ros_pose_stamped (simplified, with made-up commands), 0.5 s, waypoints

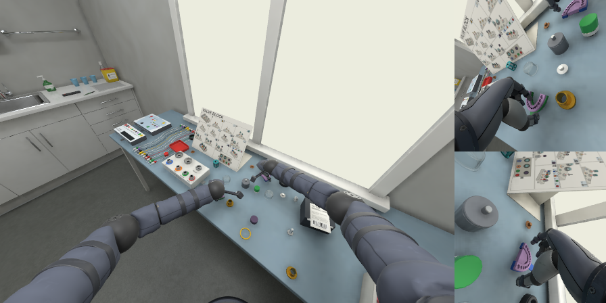R 711 -294 33, 12 -39 -91, 95 30 0, 56, tips 15 -2 125, 15 95 126, 6 43 74, -9 40 66, -22 39 59. L 592 -4 35, 4 17 -99, -97 22 0, 18, tips 15 -24 124, 15 -69 125, 6 -43 74, -10 -40 66, -21 -39 60. Base. Camera 135 -9 722, 76 -8 -65, -10 -99 0
right_pose: {position: {x: 0.7109, y: -0.2938, z: 0.0327}, orientation: {x: 0.580, y: 0.788, z: -0.122, w: 0.167}}
right_gripper: {position: 0.0556}
right_thumb: {thumb_x: 0.0147, thumb_y: -0.0016, thumb_z: 0.1246}
right_index: {index_x: 0.0150, index_y: 0.0947, index_z: 0.1257}
right_middle: {middle_x: 0.0064, middle_y: 0.0434, middle_z: 0.0739}
right_ring: {ring_x: -0.0095, ring_y: 0.0402, ring_z: 0.0657}
right_little: {little_x: -0.0216, little_y: 0.0390, little_z: 0.0593}
left_pose: {position: {x: 0.5922, y: -0.0044, z: 0.0346}, orientation: {x: -0.621, y: 0.779, z: 0.055, w: 0.067}}
left_gripper: {position: 0.0178}
left_thumb: {thumb_x: 0.0147, thumb_y: -0.0236, thumb_z: 0.1238}
left_index: {index_x: 0.0151, index_y: -0.0694, index_z: 0.1251}
left_middle: {middle_x: 0.0062, middle_y: -0.0434, middle_z: 0.0744}
left_ring: {ring_x: -0.0103, ring_y: -0.0403, ring_z: 0.0662}
left_little: {little_x: -0.0215, little_y: -0.0393, little_z: 0.0595}
base: {forward: 0.0000, left: 0.0000, turn_left: 0.000}

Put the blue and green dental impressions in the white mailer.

right_pose: {position: {x: 0.7109, y: -0.2938, z: 0.0147}, orientation: {x: 0.580, y: 0.788, z: -0.122, w: 0.168}}
right_gripper: {position: 0.0554}
right_thumb: {thumb_x: 0.0148, thumb_y: -0.0015, thumb_z: 0.1247}
right_index: {index_x: 0.0150, index_y: 0.0948, index_z: 0.1257}
right_middle: {middle_x: 0.0064, middle_y: 0.0436, middle_z: 0.0738}
right_ring: {ring_x: -0.0095, ring_y: 0.0402, ring_z: 0.0658}
right_little: {little_x: -0.0215, little_y: 0.0389, little_z: 0.0593}
left_pose: {position: {x: 0.5922, y: -0.0044, z: 0.0186}, orientation: {x: -0.616, y: 0.783, z: 0.054, w: 0.067}}
left_gripper: {position: 0.0180}
left_thumb: {thumb_x: 0.0145, thumb_y: -0.0234, thumb_z: 0.1238}
left_index: {index_x: 0.0150, index_y: -0.0695, index_z: 0.1250}
left_middle: {middle_x: 0.0061, middle_y: -0.0434, middle_z: 0.0745}
left_ring: {ring_x: -0.0104, ring_y: -0.0402, ring_z: 0.0655}
left_little: {little_x: -0.0212, little_y: -0.0393, little_z: 0.0596}
